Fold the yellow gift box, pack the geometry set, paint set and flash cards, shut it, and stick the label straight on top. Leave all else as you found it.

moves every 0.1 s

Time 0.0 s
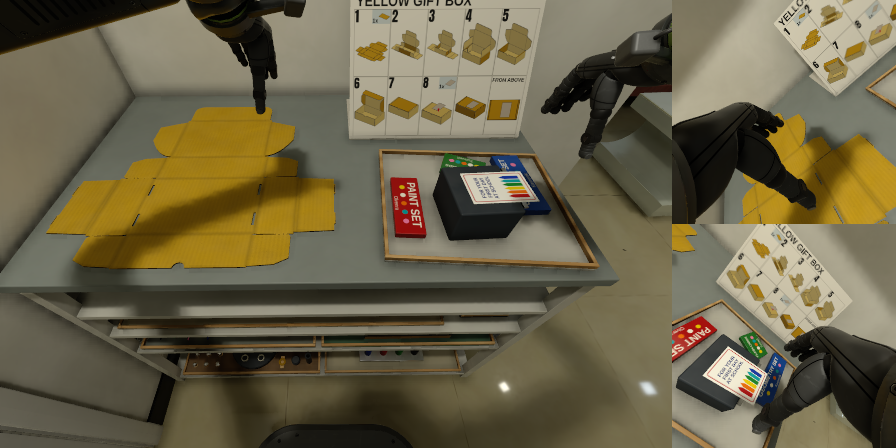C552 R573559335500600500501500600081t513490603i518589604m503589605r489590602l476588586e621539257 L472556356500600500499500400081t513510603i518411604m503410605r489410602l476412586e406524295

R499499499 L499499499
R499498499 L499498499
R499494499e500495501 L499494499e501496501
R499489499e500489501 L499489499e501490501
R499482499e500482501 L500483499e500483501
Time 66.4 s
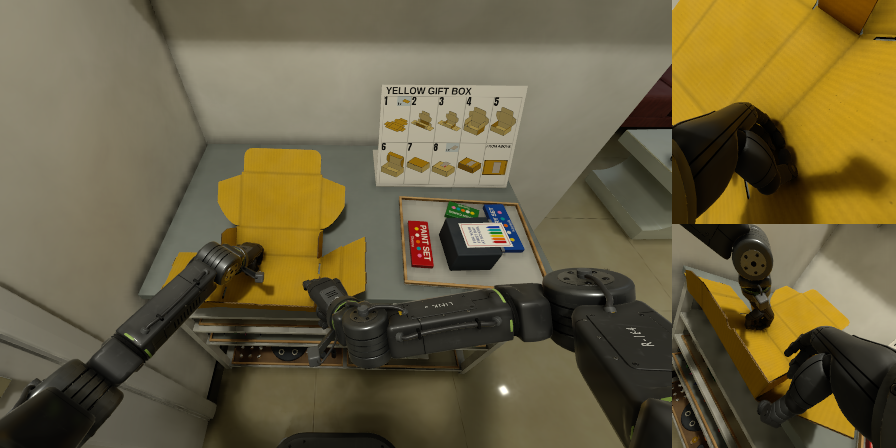C551 R486649314479596518457474587059t515499604i515584605m504557599r491542589l483533573e579597289 L445676353500600500481500402000t515469587i516451587m506463561r492466554l482467549e410615264

Rt499487501m500536514r499552525l493552525
Rt498494499i502503499m500520501r500531506l495544506
Ri501503499m500510499r500514498l499523495
Rr500507498l500510495
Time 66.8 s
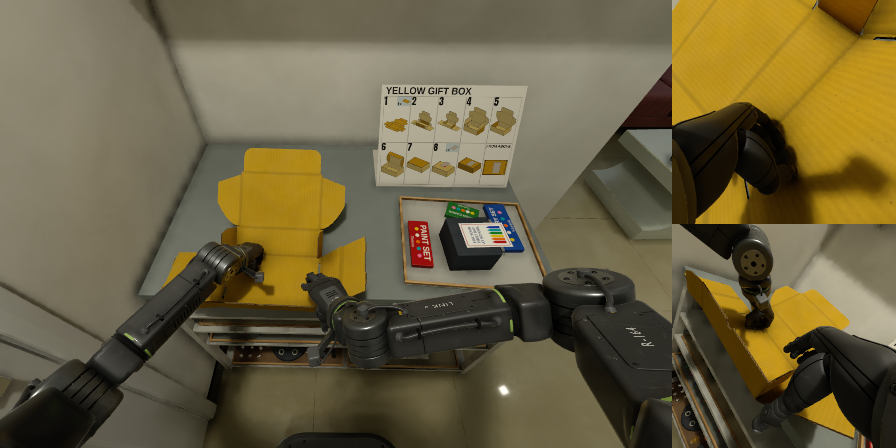C551 R486649314479596518457474587081t513489603i517586605m504586605r490585603l476583589e579597289 L445676353500600500481500402000t515469587i516451587m506463561r492466554l482467549e410615264

hold
Rr500502500 Le508506496
L499512497e516512492
Le525517488
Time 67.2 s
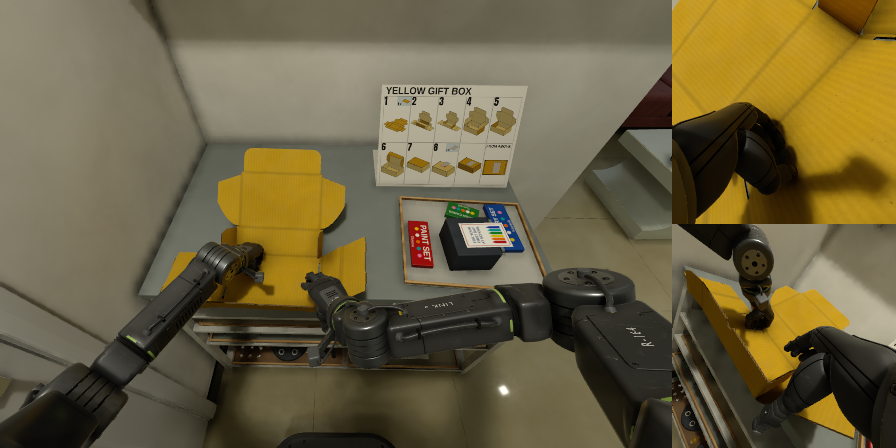C551 R486649314479596518457474587081t512489603i518588604m504589605r490590602l477586587e579597289 L445676353500600500481500402000t515469587i516451587m506463561r492466554l482467549e411616263

Le530519487
L498512496e528516488
hold
hold
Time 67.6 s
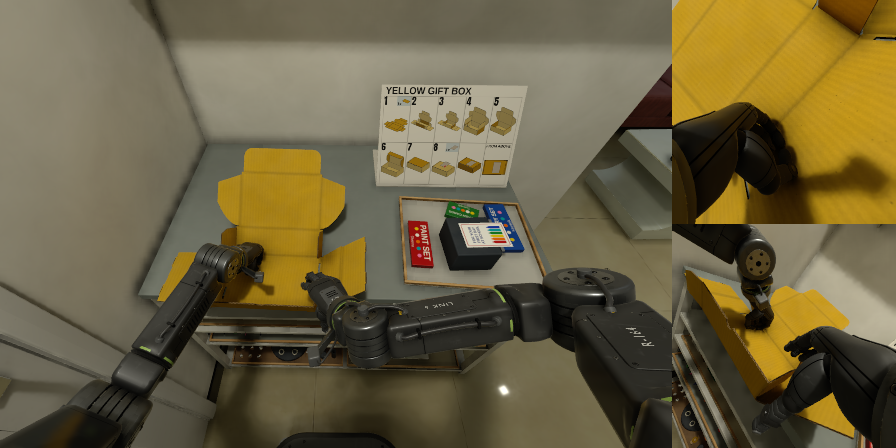C551 R486649314479596518457474587081t512489603i518588604m504589605r490590602l477586587e579597289 L445676353500600500481500402000t515469587i516451587m506463561r492466554l482467549e419621260

hold
hold
R517495505501500501500 L497493489499499500500i499496505
R535490509501500502500e536482491 L496475483499496500500t499509505i498492505
R551485512501500503500e550473485 L493461485501490498500t499515504i498486504m500500501r500500501l500501501
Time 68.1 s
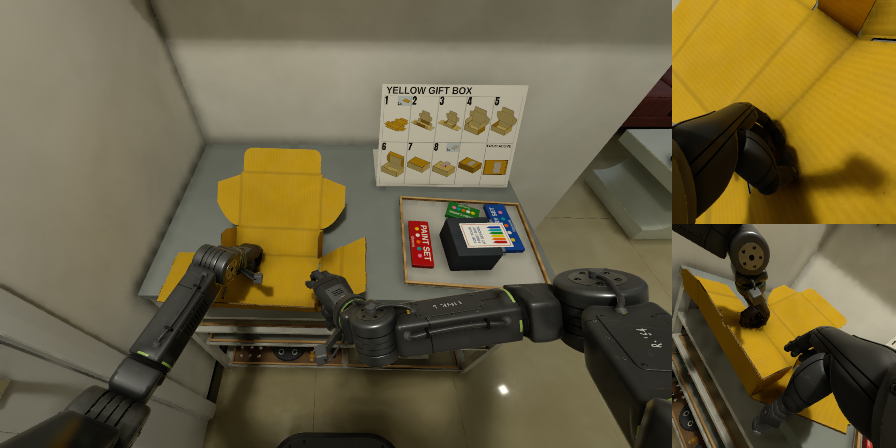C552 R491648315478596518458474587081t512489603i518588604m504589605r490590602l477586587e585595287 L445674349500600499482499402005t515473590i515447591m506463561r492466554l482467549e418622256

R556484510501500504500e552470480 L493452493503484497500t498515502i498485501
R557488509501501505500e551473473 L492453498504480495500t498512500i499488500
R557494509501501506500e547476467 L491456502505478495500
R557503508501502507500e543481461 L489464504505477495500t499503499
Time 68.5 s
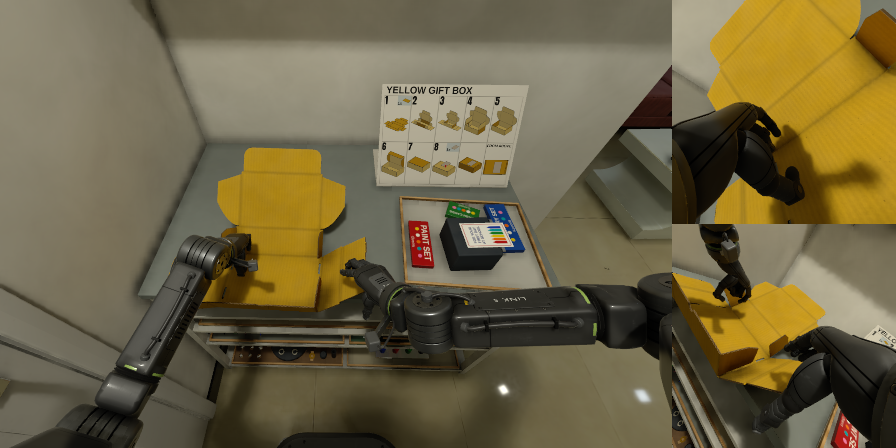C552 R509643319473594520460470587081t512489603i518588604m504590605r490590602l477586587e602585279 L443659348505600503502503400028t512489591i513432592m506463562r492466555l482468550e418623252

R556511507501502507500e536487459 L488471505506476496500
R544522505501502506500e522498468 L488479505506477496500t501501500
R527530504 L489483504507477496500
R506535504 L489485505507477496500
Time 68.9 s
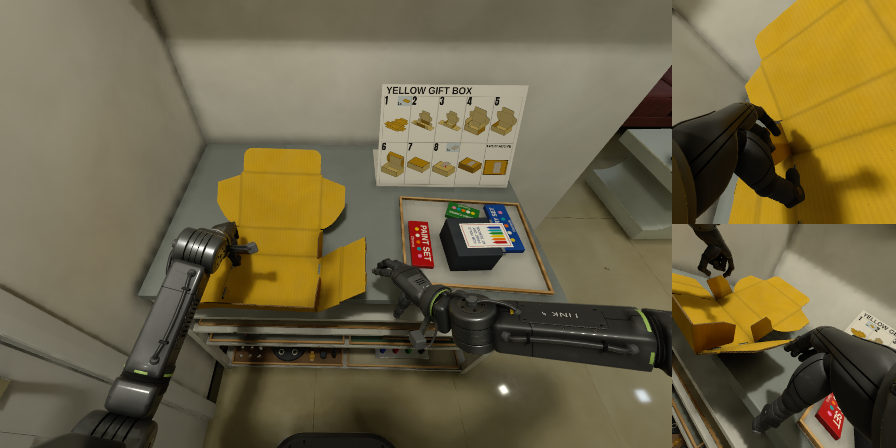C552 R524648321467592521463467587081t512489603i518588604m504590605r490590602l477586587e611583267 L439651350508599511525508404030t513490591i513431592m506463562r492466555l482468550e423625251

R491534504 L489486505507477497500
R488524503 L489486506507477497500e516503503
L489487505507478497500e509501505
L489488506507478496500e508500507
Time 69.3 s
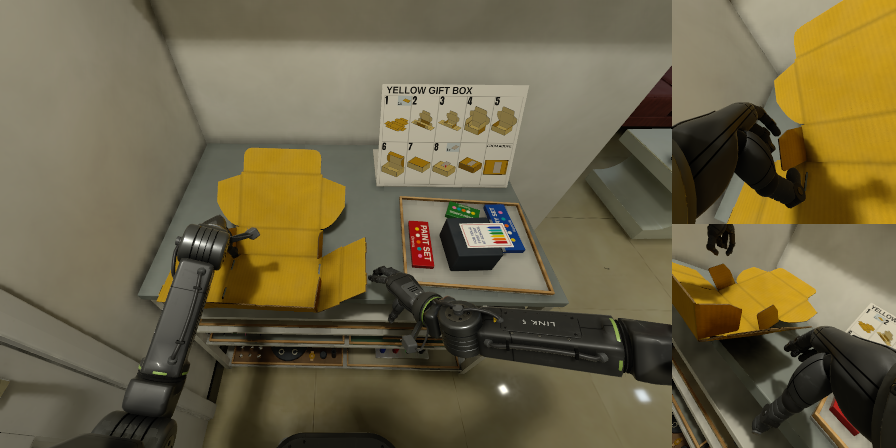C552 R522658322467592521464467587081t512489603i518588604m504590605r490590602l477586587e607590268 L436646353508597522552515416030t513490591i513431592m506463562r492466555l482468550e429626251

R499500499 L487491507506478496500
L484496509505477495500
L482501511504477494500
L480505512503478493500
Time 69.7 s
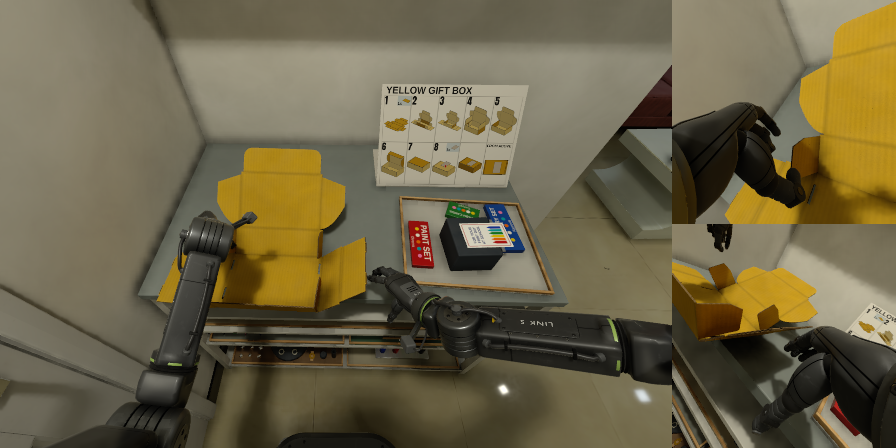C552 R522658322467592522464466587081t512489603i518588604m504590605r490590602l477586587e606590268 L431644356507595529571516431030t513490591i513431592m506463562r492466555l482468550e434626255

L481508513502479493500
L486521513502481494500
L492533513502485495500
L497537511501490497500
